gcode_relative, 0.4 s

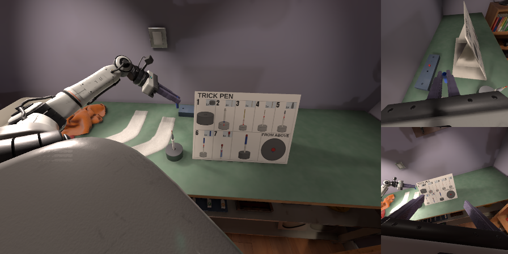R 366 -139 504, 58 57 -58, 46 -82 -34, 128. L 485 525 189, 64 -41 -65, -53 -84 0, 14. Head 46 43. Camera 127 60 556, 50 53 -68, 72 -69 0

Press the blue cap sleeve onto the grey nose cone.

T1 G91 G1 X0.0 Y0.2 Z0.0
T2 G91 G1 X-74.6 Y-43.5 Z19.9 A0.1 B0.2 C0.5 S0.0
